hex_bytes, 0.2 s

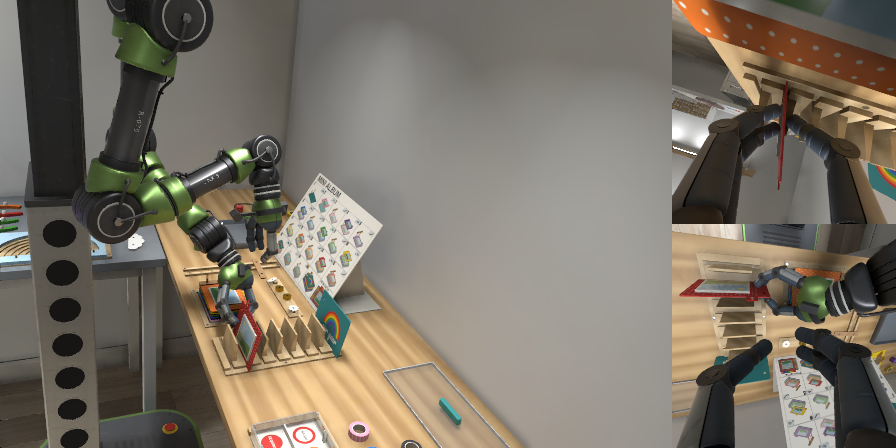R -103 594 1193, -9 97 23, -53 -25 81, 25, tips 0 -22 146, 12 20 147, -12 20 147. L -143 777 1172, 20 60 -77, 89 22 41, 6, tips 0 12 146, 12 -11 147, -12 -11 147. Base. Camera 1629, 5 39 92, 99 -12 0

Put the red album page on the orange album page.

800800800800800800CCF800800800800800800800800800800800800800800800FFF8007DE80180081F80180081E802800800800
